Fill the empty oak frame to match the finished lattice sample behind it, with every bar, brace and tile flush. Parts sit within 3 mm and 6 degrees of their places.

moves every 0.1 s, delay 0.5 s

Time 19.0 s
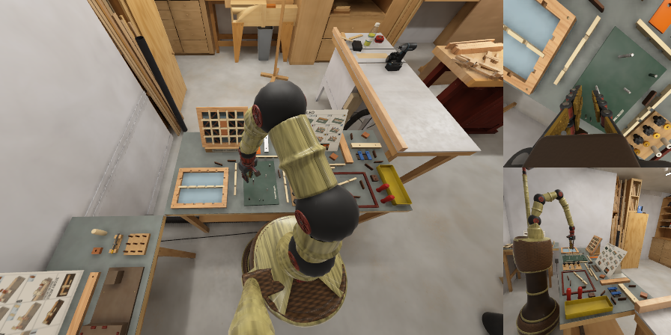C560 R504726359499600499584501555021e521561318

R561499502500520498500
R561499503500520499500
R561499503500521499500
R561499503500520499500
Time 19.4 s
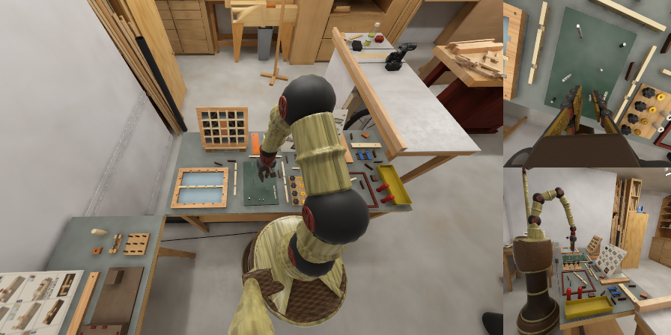C560 R525726360498600499594502533021e534560319

R560499502500520498500
R560499502500520498500
R560499502500520498500
R560499502500520499500
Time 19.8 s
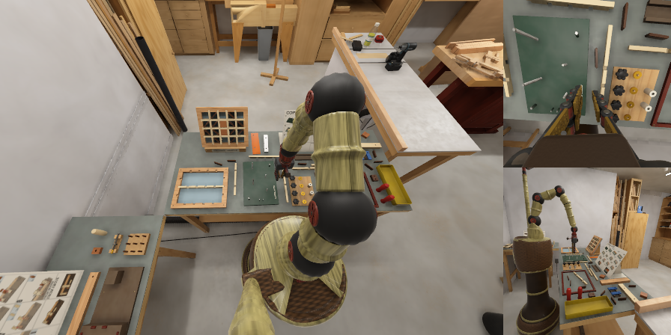C560 R548726361498600500600502505021e549560320

R560498503500520499500
R560498503500520499500
R560499502500520498500
R559499502500520498500
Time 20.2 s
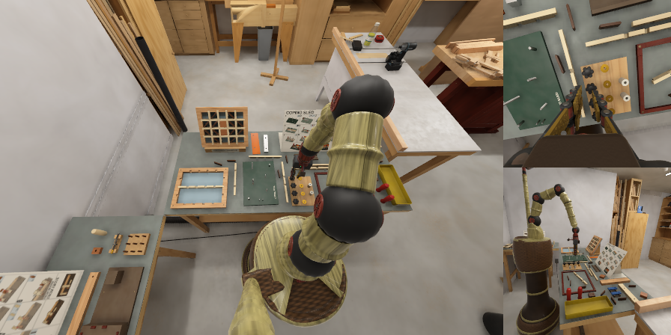C560 R572726362499600500597501477021e563562319

R559498502500520498500
R559499502500520499500
R559502502500520499500
R558508503500520499500
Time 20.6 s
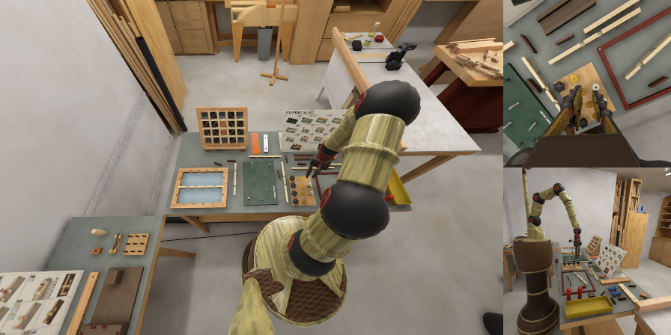C560 R598726363499600500585501448021e576565318

R556514502500519499500
R554517502500519499500
R551518501500518498500
R544516501500515498500
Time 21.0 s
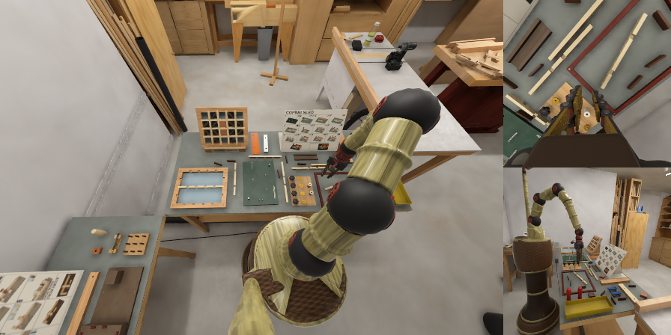C560 R619726364499600500570501429021e588570317

R536513501500512498500
R526509501501509499500
R517507500501506499500
R509504499501503499500
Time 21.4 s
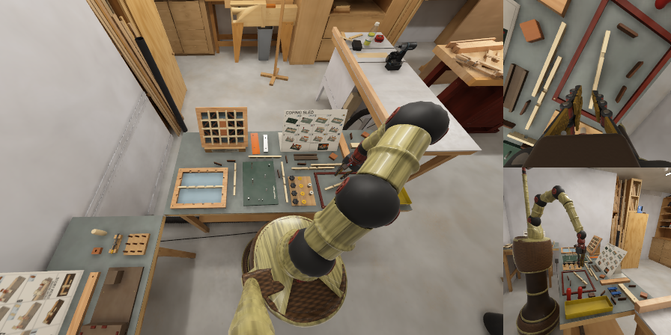C560 R643734365499600500546500411021e601580318

R503503500
R499502499
hold
hold
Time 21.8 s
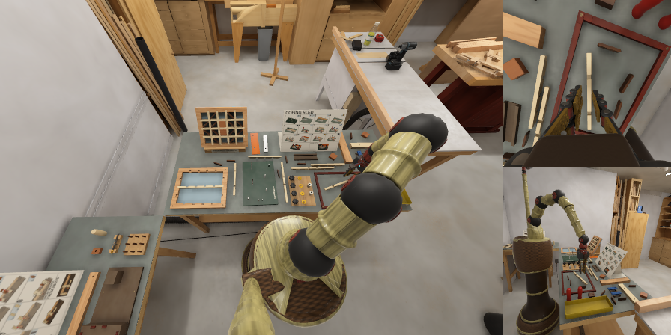C560 R654738365499600500534500406021e607587318

hold
hold
hold
R497498499
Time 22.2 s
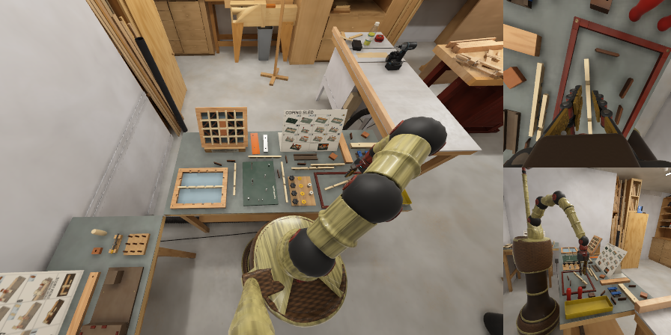C560 R656740365500600500533500405021e608589319

hold
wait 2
R497506497
R494514495500499500500
R493519494
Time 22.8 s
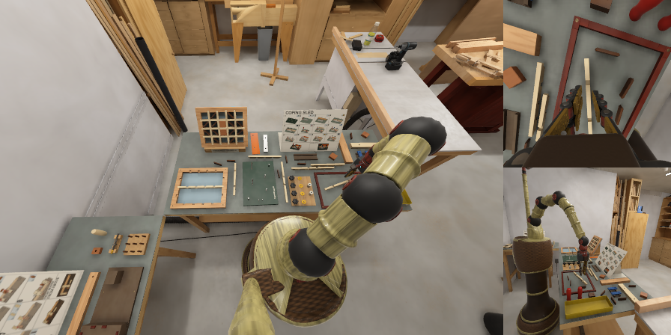C560 R655740365500600500533500405021e608589319

R496517497
R498516497
R498515498
R499510499
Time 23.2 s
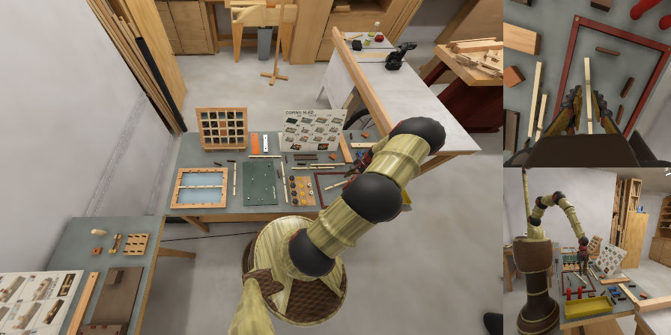C560 R654744364500600500533500406021e608590320

R499507499
hold
hold
R499498499
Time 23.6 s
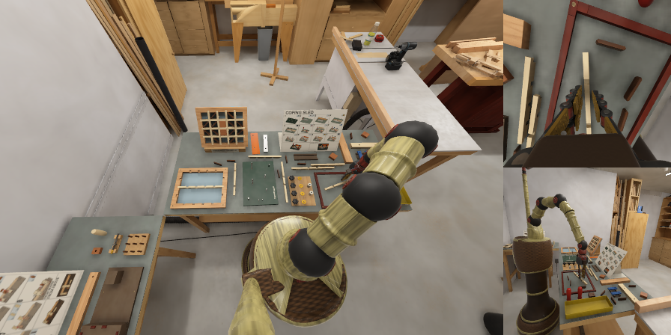C560 R653751364500600500533500406021e610595321

hold
hold
R500498499500500500479
hold
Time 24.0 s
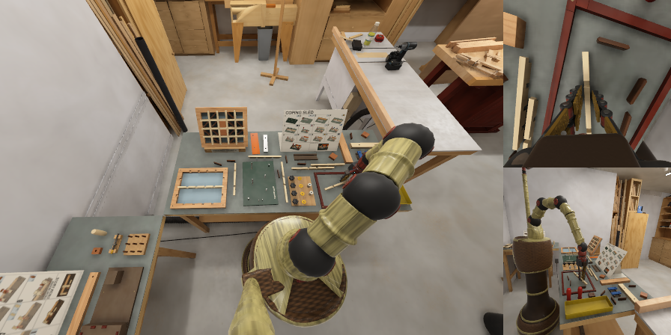C560 R653753364500600500533500406021e610597321

hold
hold
hold
hold
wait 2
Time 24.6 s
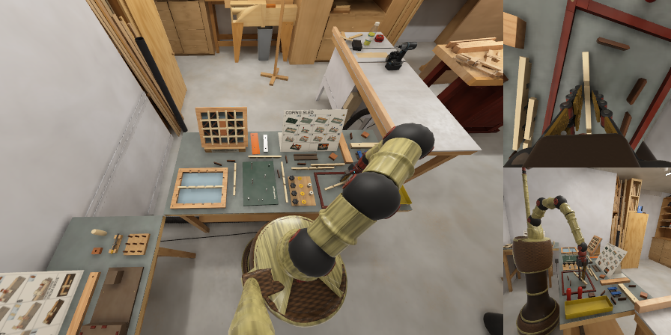C560 R653753364500600500533500406021e610597321

R499493499
R499484499
R497471499
R494460499500499500500
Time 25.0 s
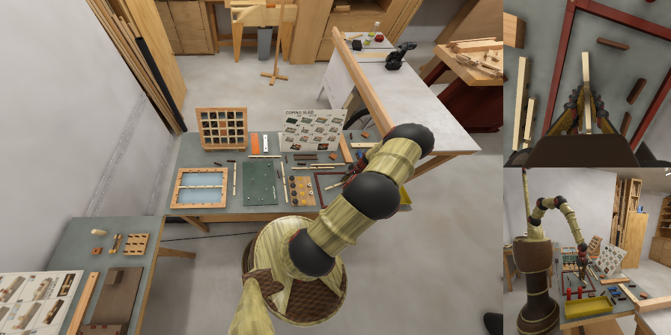C560 R653753364500600500533500406011e610597321

R483457499500497500500
R467460499500495500500
R453467498500494501500
R447470499500493501500
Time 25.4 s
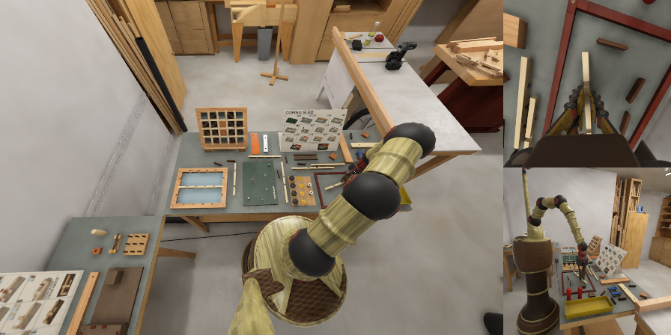C560 R653749364500600500533500406011e608593320

R445475499500493501500
R443479499500492501500
R442485499501492501500
R441492499501492501500
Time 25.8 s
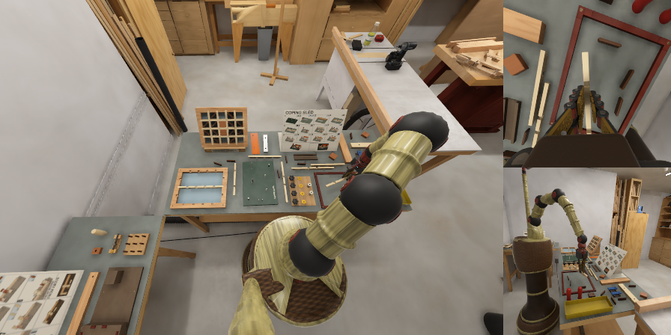C560 R644734364501600501538500407011e599578317

R440497498501492502500
R439498499501492502500
R439499499501491501500
R439499499501491501500
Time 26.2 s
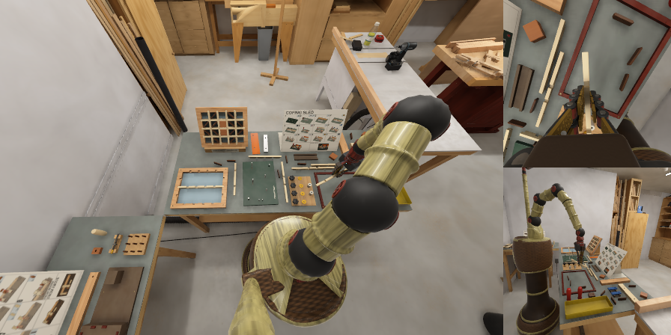C560 R620724364501600502548501413011e586567316

R439499498501492501500
R439499499501492502500
R439498499501492502500
R440499499501492502500
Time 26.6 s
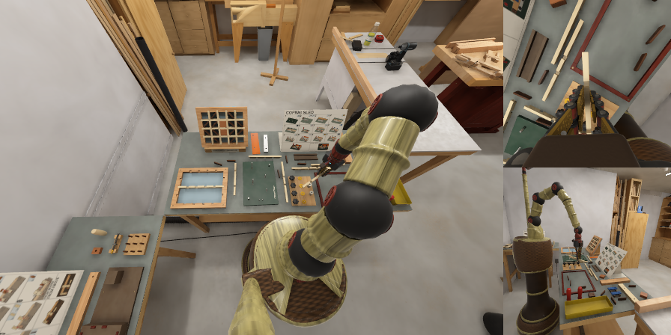C560 R596723364500600503558502419011e573563316

R439499499501492501500
R439499498500491501500
R439498499501491502500
R439499499501491502500
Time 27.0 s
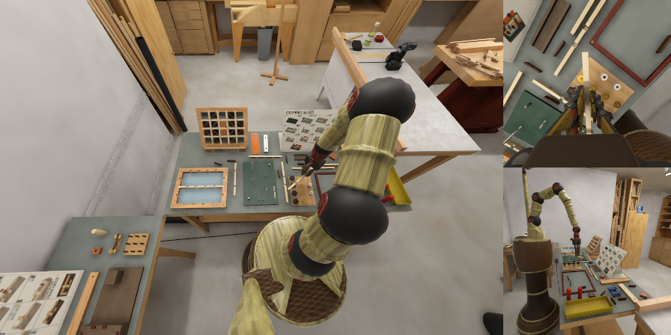C560 R573723364499600504567503426011e561560317

R439499499501492502500
R439499499500492502500
R440498500501492502500
R440499500501491502500
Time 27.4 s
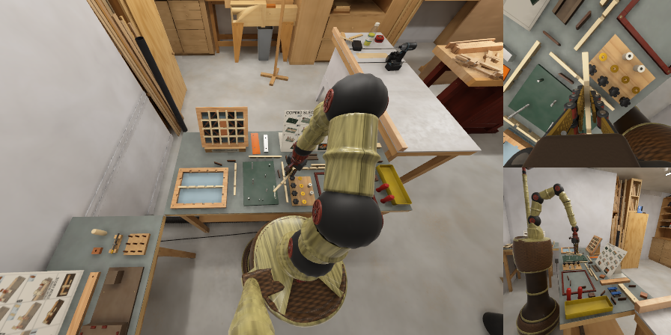C560 R549723364499600504575504434011e547559317

R440499499501491502500
R440499499500492502500
R440498500500492502500
R440498500500492502500
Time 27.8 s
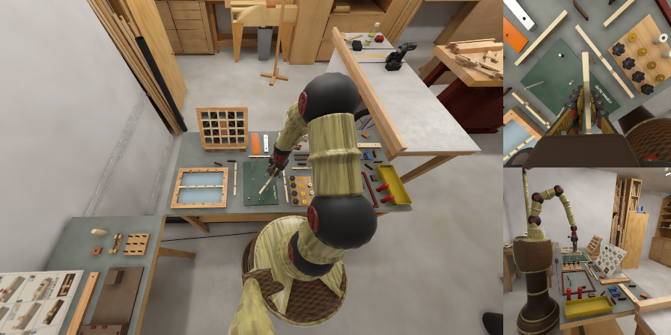C560 R528723364498600505581505442011e534559317

R440498500501491502500
R440499499501491502500
R440499499501491502500
R441499499500492502500
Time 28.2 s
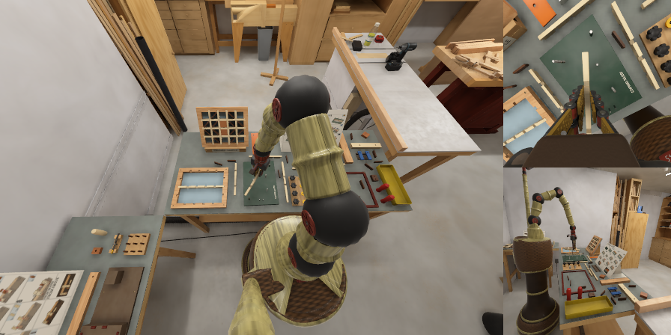C560 R502723364496600505588506453011e521560316

R440499500500492502500
R441502500500492502500
R441506499501492502500
R442510499501492502500
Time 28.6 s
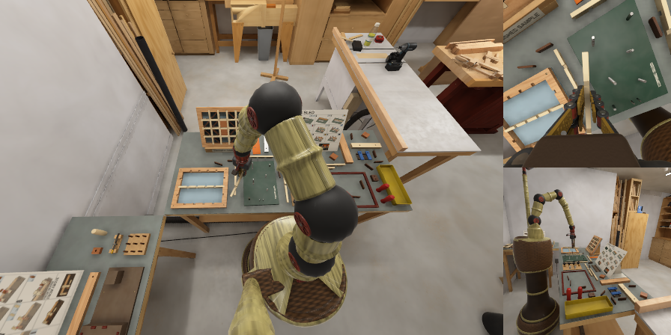C560 R478723364495600506593507464011e508563315

R442513499501492502500
R443514500500491502500
R443514500500491502500
R443514500500492502500
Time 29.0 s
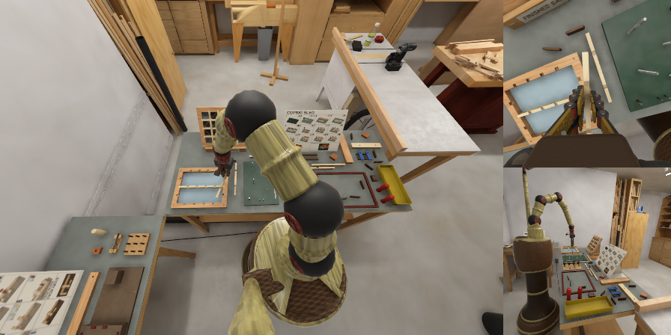C560 R454725364493600505596508474011e496568314

R443514499501492502500
R444514499501492502500
R450512499501493502500
R458510499501494502500
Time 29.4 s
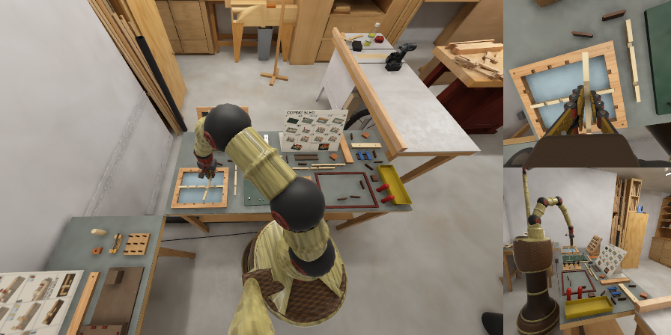C560 R434730364492600505598509484011e483578315

R468507500501496502500
R478505500500497502500
R487503500500498502500
R495503499
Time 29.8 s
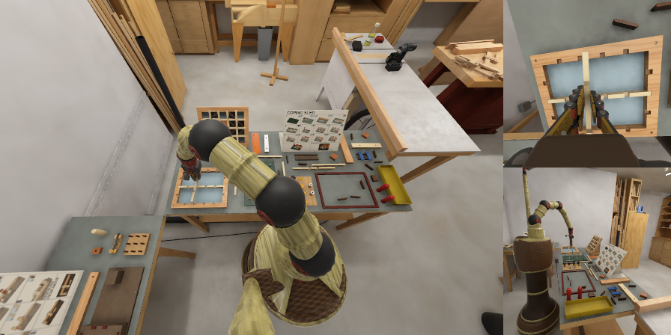C560 R412736364491599504599509495011e472590315

R499502499
R501501499
hold
hold
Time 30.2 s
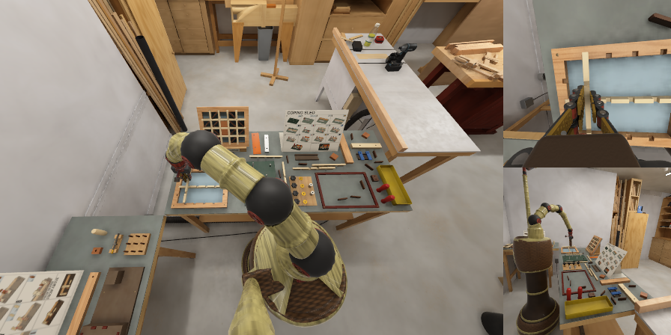C560 R400740364489599504599511500011e468597315

hold
hold
hold
R503497499
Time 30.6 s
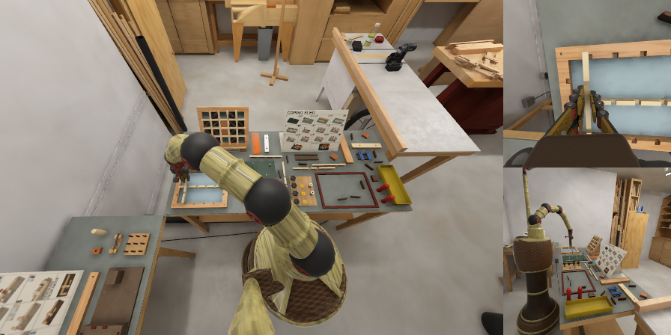C560 R399741364488599504599512501011e467598315

R504497500
hold
R502498499
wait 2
R501504499
R501508499
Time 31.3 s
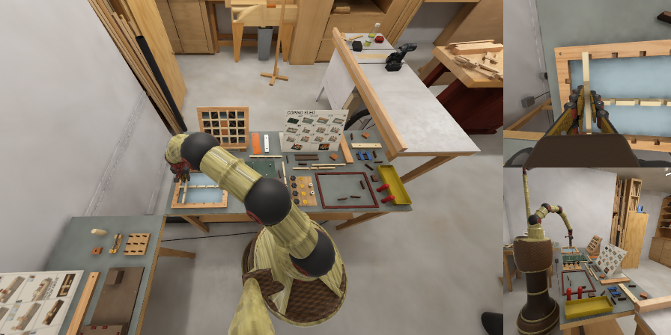C560 R399741365488599504599512501011e467597315

R501508498
R501503497
R501501498498500500500
R502502499496500500500
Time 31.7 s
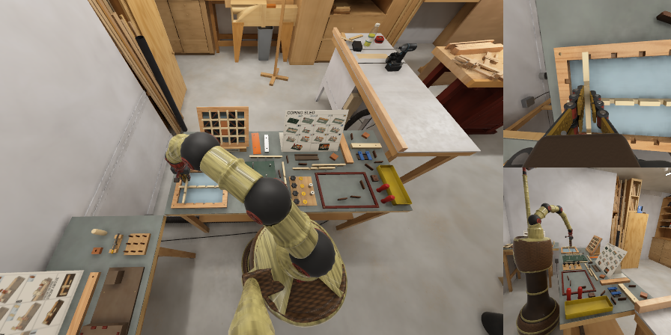C560 R399742365488599504599512501011e467598315

R501502501496500500500
R501501501
R501501500
R501503499
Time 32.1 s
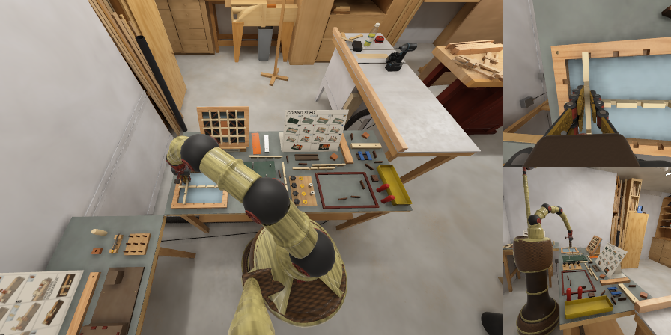C560 R399745364488599503599512501011e466600316

R501504499
R501503499
R502500499
R504499499
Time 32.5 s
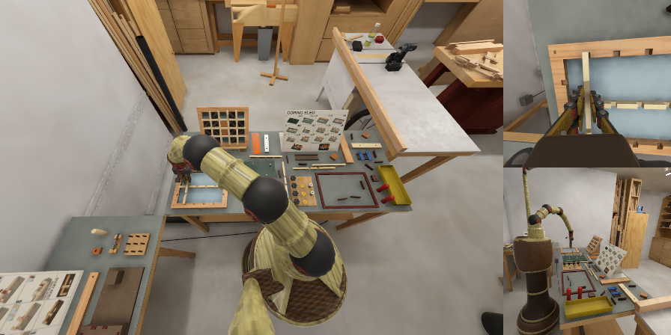C560 R399746364488599500599512500011e466603317

R505499499
R505500499
R503500499500500498500
R502501499500500496500
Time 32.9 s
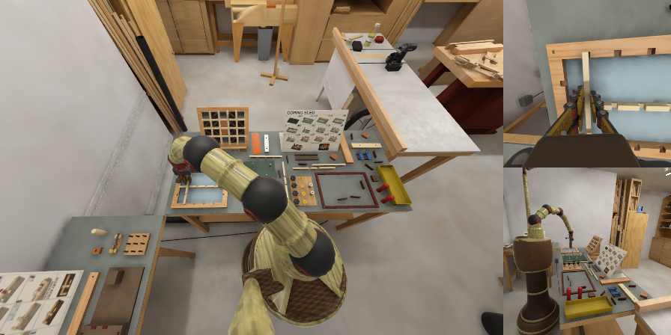C560 R399748364488599500599512500011e466604318

R500503499500500493500
R500503499501500491500
R500502499501500493500
R500501499501500496500
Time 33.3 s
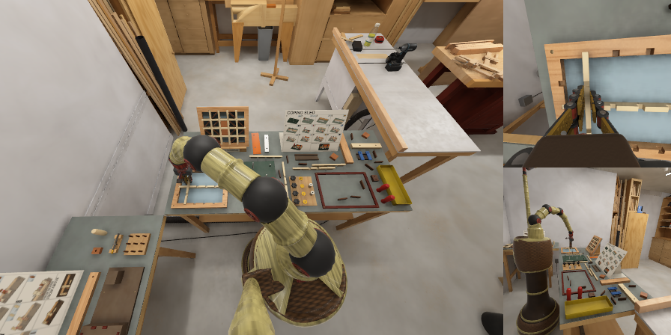C560 R400748365490599500599510501011e466604318

R500499498500500499500
hold
hold
R501499499
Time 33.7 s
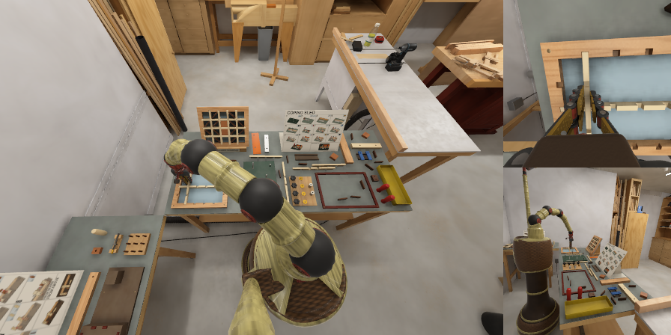C560 R400750364500600500600500501011e463609317

hold
R501499499500500500510
R501499499500500500507
hold
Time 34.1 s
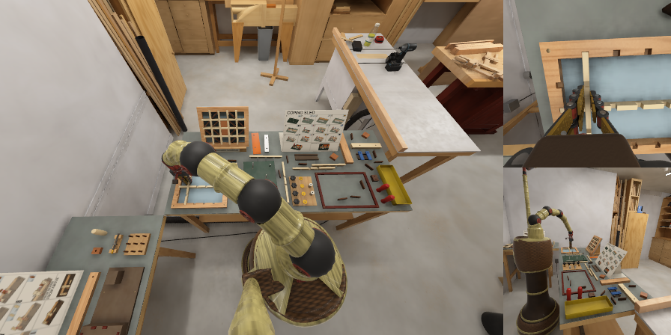C560 R399750364501600500600499501011e462610317

hold
hold
R501499499
hold
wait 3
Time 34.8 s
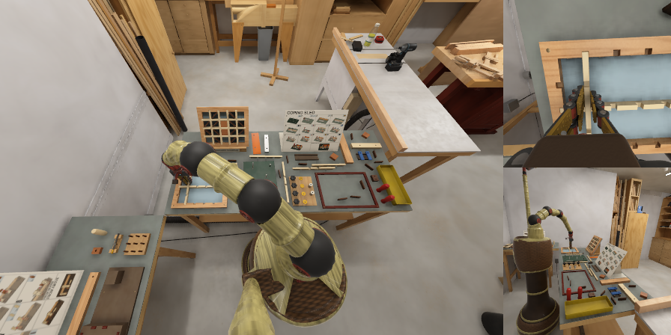C560 R399751364501600500600499501018e462610317

R501488499
R503479500500500500503
R515470504
R531471507
R546475511
R554481514
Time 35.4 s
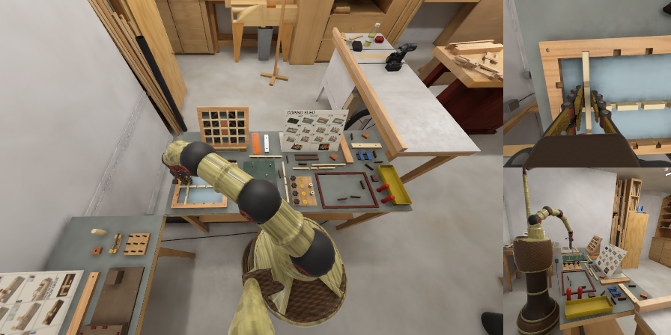C560 R399751364501600500600499501018e462609317

R558487515
R558490515500501500500
R559493515
R559494515
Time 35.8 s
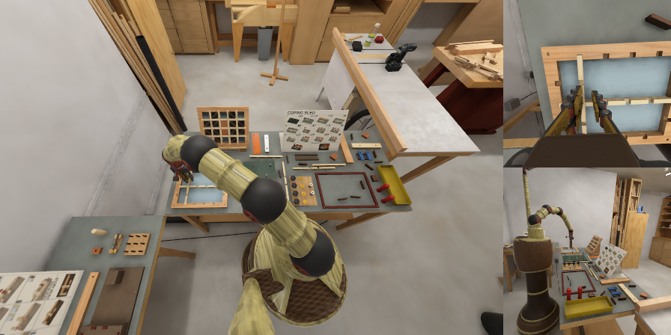C560 R410739367500600500600500501021e469597318

R559496515
R559499515
R558503515
R556504514
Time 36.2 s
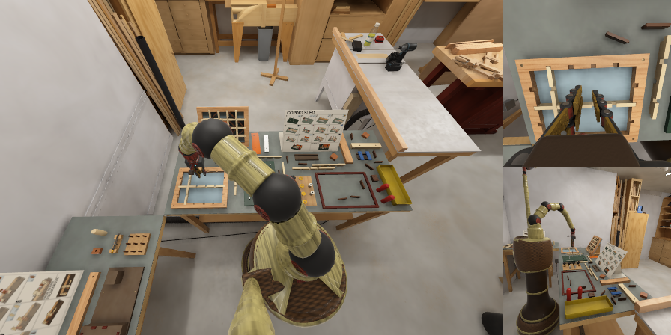C560 R429736372499600500600501500021e481587322

R548506512500501499500
R539504510
R528504507
R520502504
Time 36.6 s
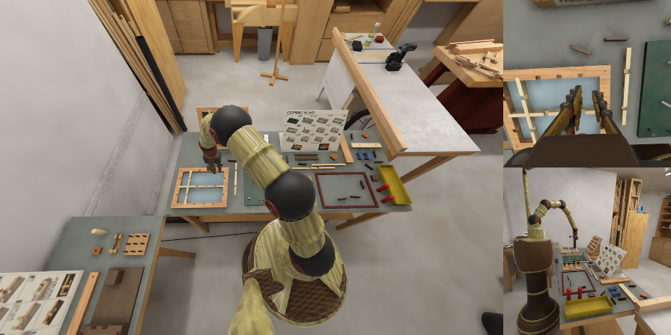C560 R452735378499600500600501500021e493582327

R511503501
R505503500
hold
hold
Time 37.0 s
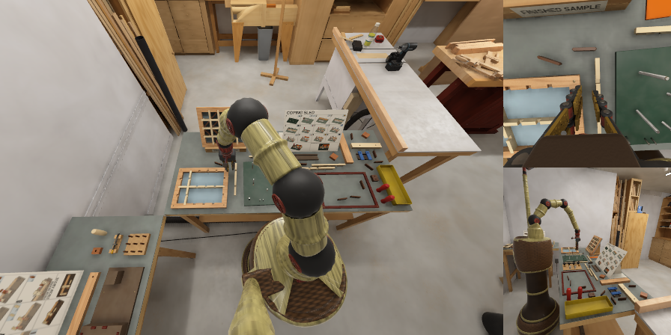C560 R470738383500600500600500499021e501582331

R501498499
hold
hold
R502506494500499500500
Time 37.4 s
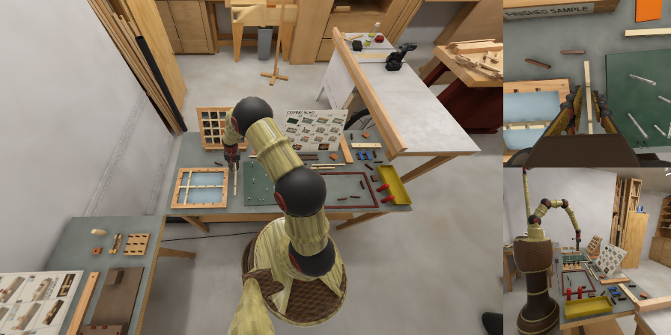C560 R473740384500600500600500499021e502583332

R503513488500498500500
R504518486
R503516491
R502516495
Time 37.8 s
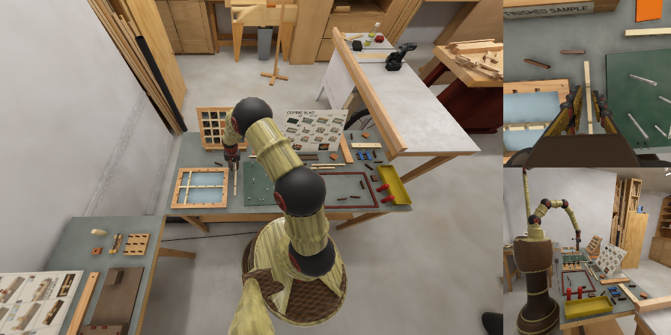C560 R473740384500600500600500499021e502583332

R502515497
R501511499
R501507500
hold
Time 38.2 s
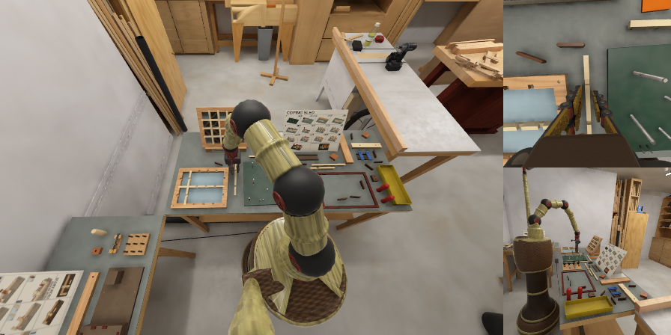C560 R474747380500600500600500501021e500587333

hold
R501498499
hold
hold
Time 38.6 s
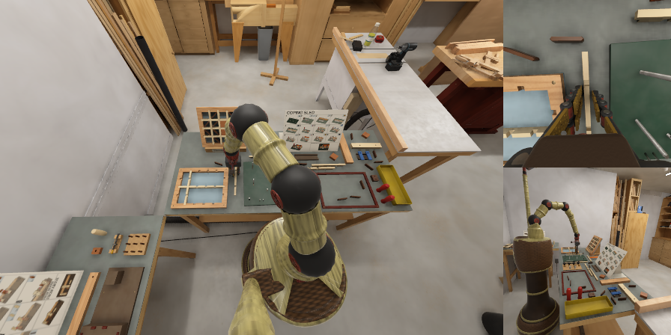C560 R474752379500600500600500501021e499591334

hold
R501498499500499500479
hold
hold
hold
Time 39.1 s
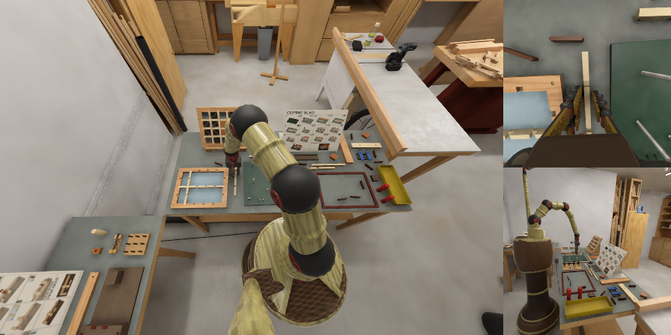C560 R474753379500600500600500501021e499591334

hold
hold
R501497500
R501490499
R501481499
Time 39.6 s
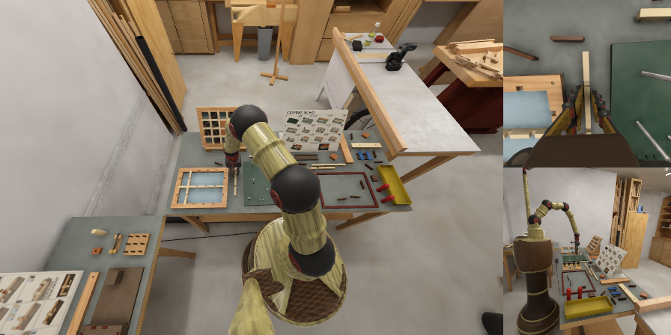C560 R474753379500600500600500502012e499591334

R500470498
R496464497500500501500
R484463491499500502500
R472468485498500503500
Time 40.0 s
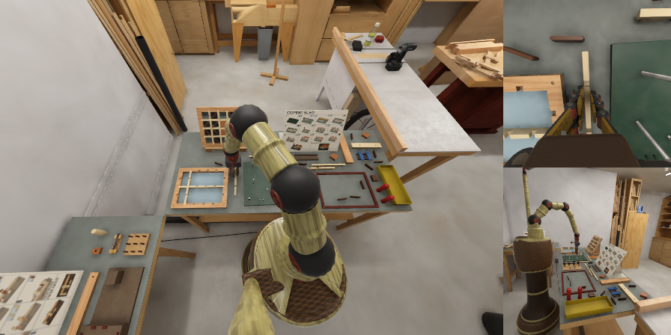C560 R474752379501600500600499502011e499590334

R462479480498500504500
R458489479497500505500
R458502478497500505500
R461510480498500505500
